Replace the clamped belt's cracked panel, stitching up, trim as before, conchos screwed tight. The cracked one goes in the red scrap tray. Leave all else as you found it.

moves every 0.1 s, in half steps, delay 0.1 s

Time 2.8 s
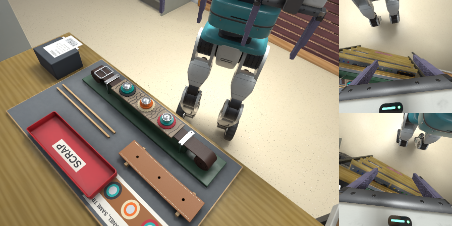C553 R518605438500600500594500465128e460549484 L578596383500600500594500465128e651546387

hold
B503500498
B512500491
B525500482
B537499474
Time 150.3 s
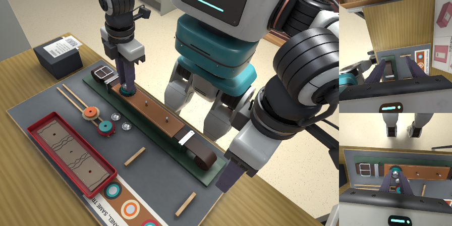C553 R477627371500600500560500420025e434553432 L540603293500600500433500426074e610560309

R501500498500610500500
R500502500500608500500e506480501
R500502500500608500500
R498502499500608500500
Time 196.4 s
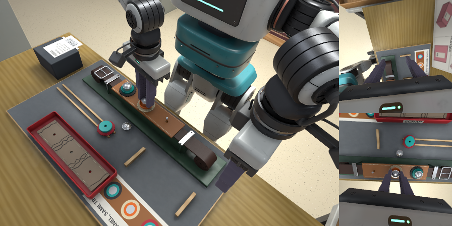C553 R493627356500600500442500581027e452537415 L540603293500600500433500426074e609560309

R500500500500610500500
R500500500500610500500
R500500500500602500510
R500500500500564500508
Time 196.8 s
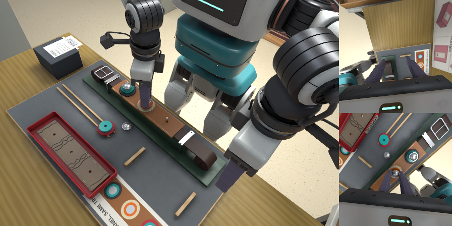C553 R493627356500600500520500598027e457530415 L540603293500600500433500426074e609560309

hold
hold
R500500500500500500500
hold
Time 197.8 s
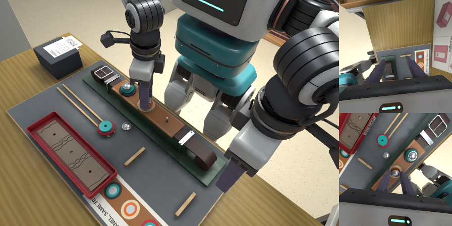C553 R493627356500600501506499600035e457531415 L540603293500600500433500426074e610560309

R500500500500390500500
R500500500500390500500e487522499
R499500502500390500500
R500500500500390500500
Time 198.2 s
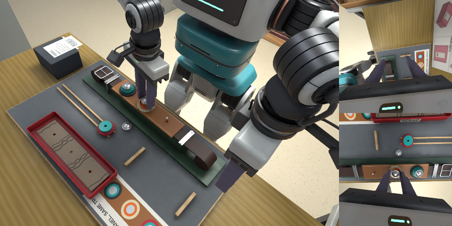C553 R493627356500600501430499572035e452537415 L540603293500600500433500426074e610560309

R500500500500390500500
R500500500500390500500
R500500500500390500500
R500502500500390500500e491518499
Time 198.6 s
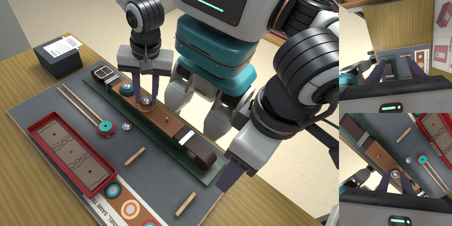C553 R493627356499600500400499497035e449543415 L540603293500600500433500426074e609560309

R500500500500390500500
R500500500500390500500
R500500500500390500500
R500500500500390500500
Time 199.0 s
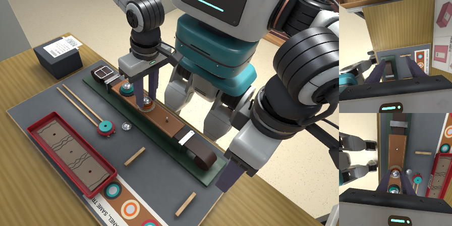C553 R493627356499600499435499424035e447547415 L540603293500600500433500426074e609560309

R501500498500390500500e497514498
R500500500500390500500
R500500500502390501500
R500500500502390501500
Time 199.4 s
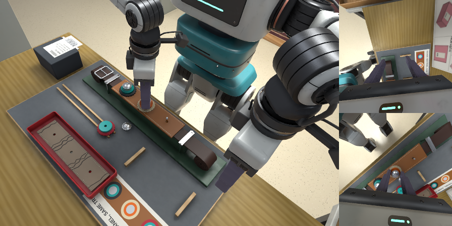C553 R493627356500600499512499401035e446551415 L540603293500600500433500426074e609560309

R501500498500390500500
R500500500500390500500e496514500
R499500502500390500500
R500500500500398500500
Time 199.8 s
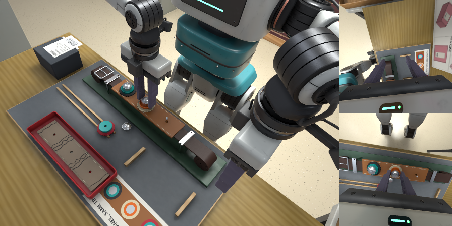C553 R493627356500600499581499441035e445555414 L540603293500600500433500426074e609560309

R500500500500436500500
R500500500500476500500
hold
R500500500500500500484
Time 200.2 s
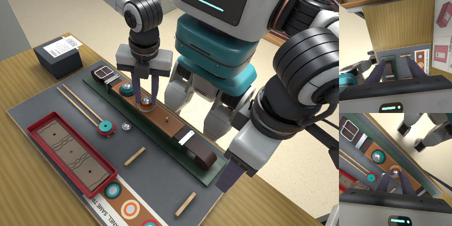C553 R493627356501600500599499487035e444557414 L540603293500600500433500426074e609560309

hold
hold
hold
hold
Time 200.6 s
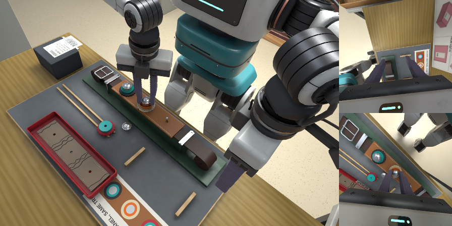C553 R493627356501600500599499487026e444557414 L540603293500600500433500426074e609560309

hold
R500500500502508501500
R500500500502546501500e502490501
R500500500500588500500
R500500500500606500500
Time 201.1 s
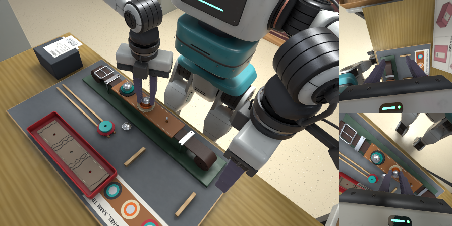C553 R493627356501600500596499473026e444556414 L540603293500600500433500426074e609560309

R500500500500610500500e503482502
R500500500500610500500
R500500500500610500500
R500500500500610500500
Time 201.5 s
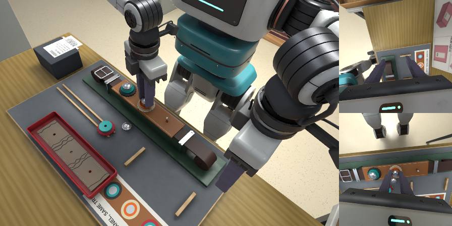C553 R493627356501600499547499412026e445553415 L540603293500600500433500426074e609560309

R500500500500610500500e507480500
R500500500500610500500
R500500500500612500500
R500500500500612500500e510478499
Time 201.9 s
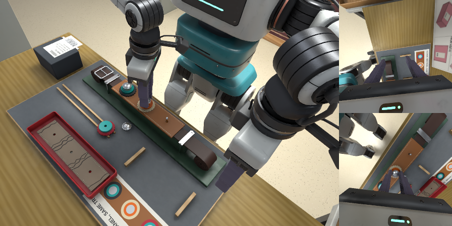C553 R493627356500600499467499406026e446549415 L540603293500600500433500426074e609559309

R500500500500610500500
R500500500500610500500
R500500500500610500500
R500500500500610500500e514474499
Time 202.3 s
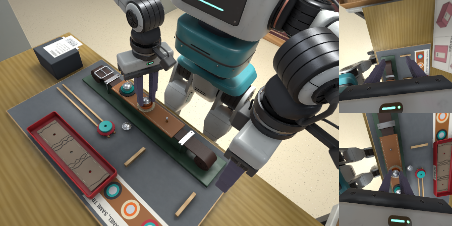C553 R493627356499600499408499461026e448545415 L540603293500600500433500426074e609559309

R500500500500610500500
R500500500500610500500
R500500500500610500500
R500500500500610500500
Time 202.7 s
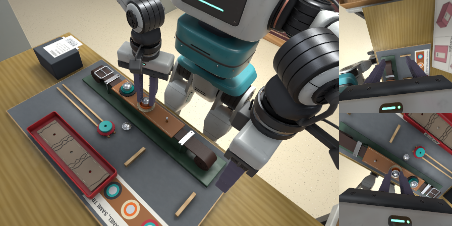C553 R493627356499600500409499542026e451540415 L540603293500600500433500426074e610560309

R500500500500610500500e518472501
R500500500500612500500
R500500500500612500500
R500500500500610500500
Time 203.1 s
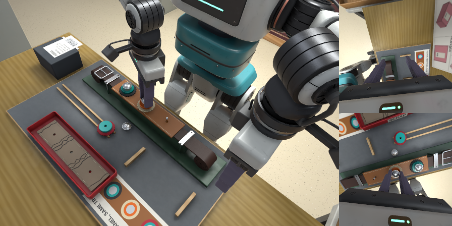C553 R493627356500600501470499595026e454534415 L540603293500600500433500426074e609560309

R500500500500602500510
R500500500500564500509
hold
hold
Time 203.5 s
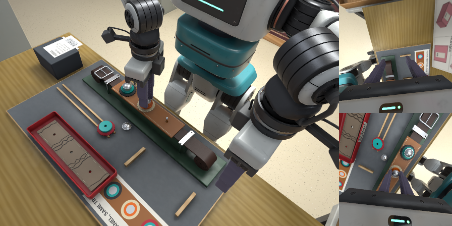C553 R493627356501600501537499593026e458529416 L540603293500600500433500426074e609560309

R500500500500500500500
hold
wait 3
R500500500500454500500
R500500500500408500500
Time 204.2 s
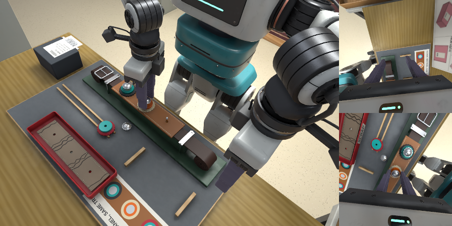C553 R493627356501600501538499592035e458529416 L540603293500600500433500426074e609560309

R498500499500392500500
R500500500500390500500e485522498
R500500500500390500500
R500500500500390500500
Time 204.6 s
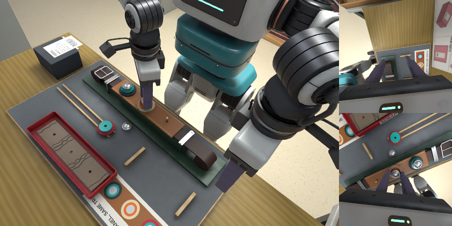C553 R493627356500600501465499594035e454535415 L540603293500600500433500426074e609560309

R499502502500390500500
R500500500500390500500
R500500500500390500500
R500500500500390500500
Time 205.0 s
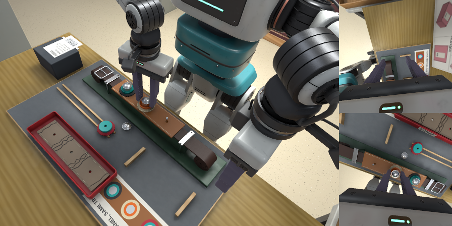C553 R492627356499600500407499538035e450540415 L540603293500600500433500426074e609560309

R500500500500390500500e490518501
R501500498500390500500
R500500500500390500500
R500500500500390500500
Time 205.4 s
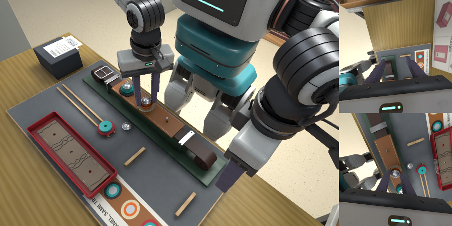C553 R493627356499600500410499457035e448545415 L540603293500600500433500426074e609560309

R500500500501390498500
R501500498501390498500e493516500
R500500500500390500500
R500500500500390500500
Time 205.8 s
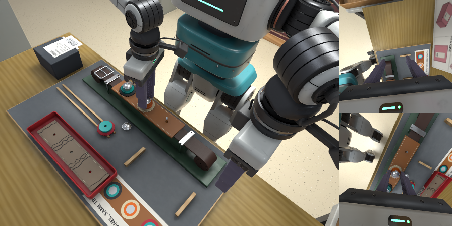C553 R493627356500600500470500404035e446550415 L540603293500600500433500426074e609560309

R500502500500390500500
R500500500500390500500
R500500500500390500500e498510499
R500500500500390500500
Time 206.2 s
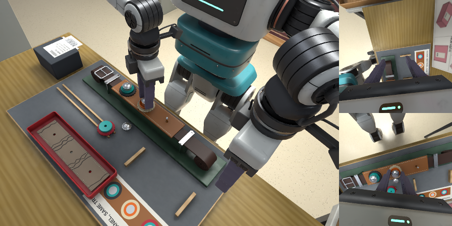C553 R493627356501600499559499419035e445554415 L540603293500600500433500426074e609560309

R500500500500390500500
R500500500500396500500
R500500500500434500500
hold
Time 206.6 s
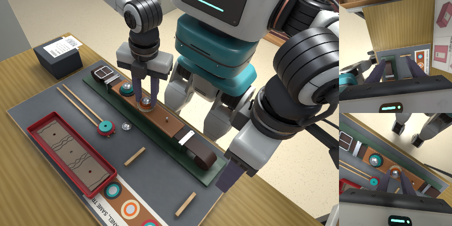C553 R493627356501600500597499477035e444557414 L540603293500600500433500426074e609560309

hold
R500500500499500502484
hold
hold
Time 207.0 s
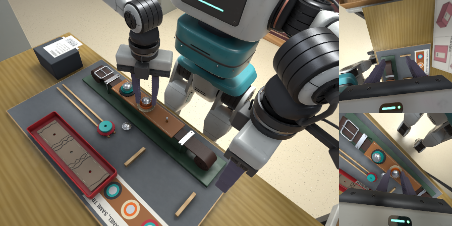C553 R493627356501600500599499487035e444557414 L540603293500600500433500426074e609560309

hold
hold
hold
R500500500501508498500
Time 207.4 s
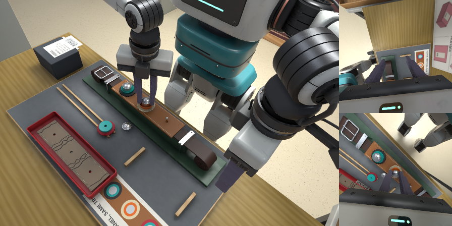C553 R493627356500600500599500487025e444557414 L540603293500600500433500426074e609560309

R500500500501540498500
R500500500500574500500e501488503
R500500500500588500500
R500500500500592500500
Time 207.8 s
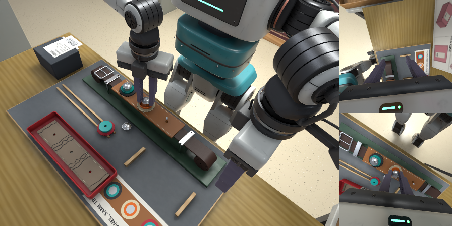C553 R493627356500600500591499460025e445556414 L540603293500600500433500426074e609560309

R500500500500592500500
R500500500500592500500e503482502
R500500500500594500500
R500500500500588500500
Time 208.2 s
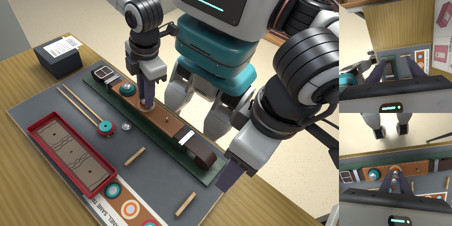C553 R493627356500600500546499411026e445553415 L540603293500600500433500426074e609560309

R500500500500556500500
R500500500500524500500
hold
hold
